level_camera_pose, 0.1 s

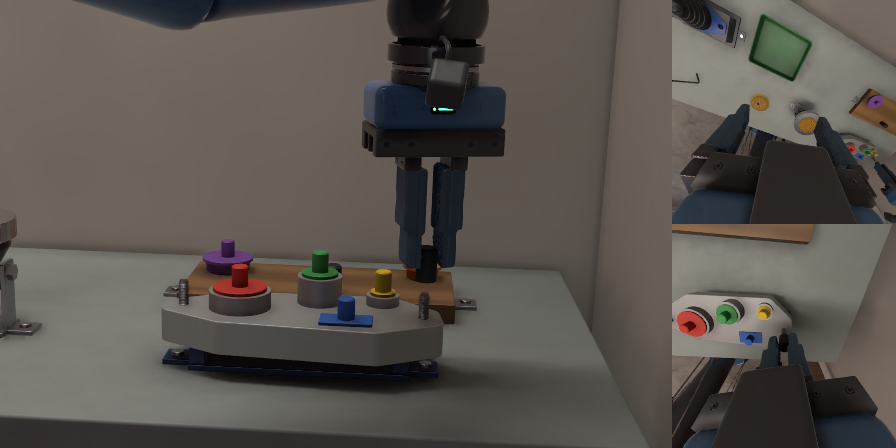R 73 192 756, 0 100 0, 98 0 18, 15. L -424 21 935, 0 100 0, 98 0 18, 94. Camera 293, 1 23 97, 100 -3 0
R518548439500600500598500518015 L394505484500600500598500518094

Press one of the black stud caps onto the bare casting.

R518550439500600500598500518000
